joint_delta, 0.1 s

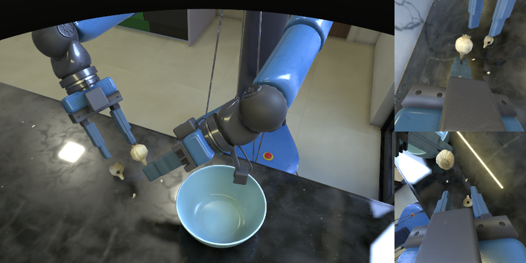R joints 0 45 51 35 -80 -65, 741 -95 956, 27 57 -78, 89 -45 -2, 44. L joints -6 43 46 52 -57 -109, 770 0 958, 46 -71 -54, -82 -12 -55, 2. Torso joints 701. Camera 1046 208 1422, -62 -27 -73, -39 92 -1

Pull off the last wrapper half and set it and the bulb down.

R489494533568517532500 L500499501500500500498
